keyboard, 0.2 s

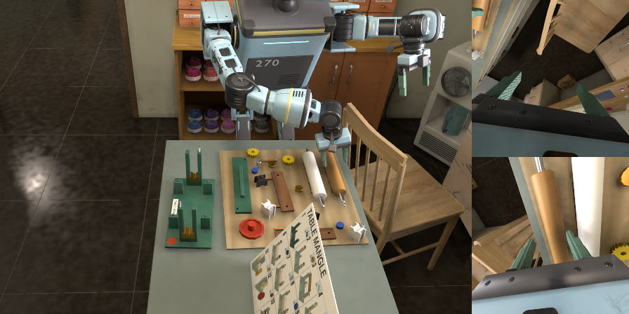R 385 1047 1211, 24 97 1, -97 24 -7, 61. L 641 817 1342, 20 94 -28, 82 -1 57, 110. Base. Camera 1128, 2 65 76, 100 -4 0

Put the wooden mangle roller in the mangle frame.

R> d1 f9
